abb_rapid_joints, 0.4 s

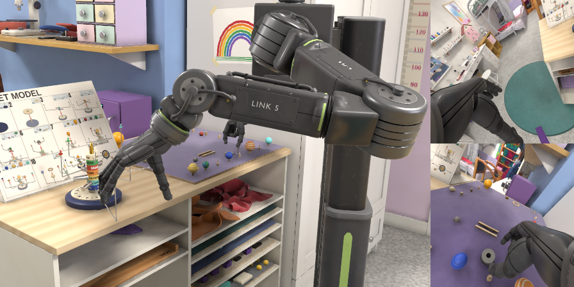R joints -53 14 44 126 48 -48 14, 222 -448 56, 16 21 -96, 82 -58 1, 27, tips 13 13 104, 13 67 105, 6 37 62, -9 34 55, -18 33 50. L joints 115 134 -113 134 66 -62 14, 285 471 217, 0 0 -100, -99 -17 0, 81, tips 13 10 103, 18 -89 104, 3 -90 105, -11 -90 102, -24 -88 86. Torso joints 810. Base. Camera 57 1223 525, 13 -95 -27, -99 -14 2
T_ROB_R: MoveAbsJ [-52.7,14.3,43.8,125.6,47.6,-48.1,14.1], vmax, fine, tool0;
T_ROB_R: g_MoveTo 26.6;
T_ROB_R: Set_thumb [13.0,12.5,104.4];
T_ROB_R: Set_index [12.8,66.5,104.9];
T_ROB_R: Set_middle [5.5,36.8,62.4];
T_ROB_R: Set_ring [-8.6,34.2,55.1];
T_ROB_R: Set_little [-17.6,33.1,50.0];
T_ROB_L: MoveAbsJ [114.7,134.3,-113.0,134.2,66.1,-62.1,13.6], vmax, fine, tool0;
T_ROB_L: g_MoveTo 80.6;
T_ROB_L: Set_thumb [12.7,10.3,103.3];
T_ROB_L: Set_index [17.7,-89.1,104.2];
T_ROB_L: Set_middle [3.3,-89.6,105.2];
T_ROB_L: Set_ring [-10.5,-90.1,102.1];
T_ROB_L: Set_little [-23.7,-87.9,85.7];
Set_torso [809.9];
Set_base [0.0,0.0,0.0];

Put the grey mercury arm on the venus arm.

T_ROB_R: MoveAbsJ [-52.0,17.5,39.0,120.2,51.2,-43.5,6.9], vmax, fine, tool0;
T_ROB_R: g_MoveTo 22.4;
T_ROB_R: Set_thumb [13.0,16.5,104.4];
T_ROB_R: Set_index [12.8,63.0,104.9];
T_ROB_R: Set_middle [4.7,36.4,61.7];
T_ROB_R: Set_ring [-8.6,34.2,54.3];
T_ROB_R: Set_little [-18.3,33.1,49.4];
